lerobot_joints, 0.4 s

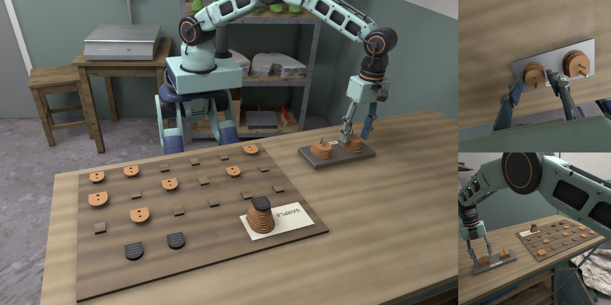R joints -34 56 -5 55 5 69 30, 589 347 889, 0 0 -100, -1 -100 0, 61. Torso joints 314. Base. Camera 1287 -323 1407, -78 29 -56, 33 94 2
{"j1.pos": -34.2, "j2.pos": 56.2, "j3.pos": -5.2, "j4.pos": 54.7, "j5.pos": 4.7, "j6.pos": 69.2, "j7.pos": 30.1, "grip.pos": 44, "t1.pos": 314.3, "forward.pos": 0.0, "left.pos": 0.0, "turn_left.pos": 0.0}

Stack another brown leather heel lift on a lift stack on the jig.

{"j1.pos": -33.4, "j2.pos": 52.9, "j3.pos": -5.3, "j4.pos": 55.9, "j5.pos": 4.6, "j6.pos": 71.3, "j7.pos": 29.3, "grip.pos": 44, "t1.pos": 314.4, "forward.pos": 0.0, "left.pos": 0.0, "turn_left.pos": 0.0}
